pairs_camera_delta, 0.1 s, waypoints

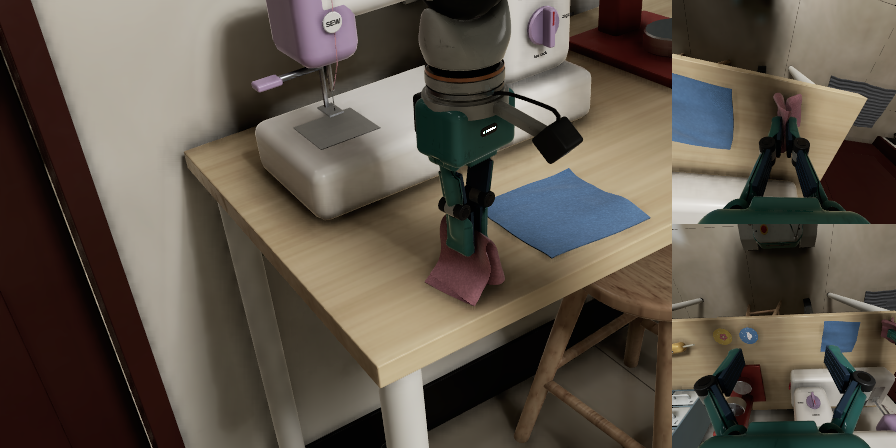R 414 -229 665, 13 83 54, -87 36 -33, 96. L 118 8 716, 10 85 52, -78 39 -49, 4. Camera 1214, -13 -83 -54

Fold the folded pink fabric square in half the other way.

R: position x=+0 y=+0 z=+0 | L: position x=+1 y=+0 z=+1 rotation rx=+2.4 ry=+1.3 rz=-2.4 grip=+2
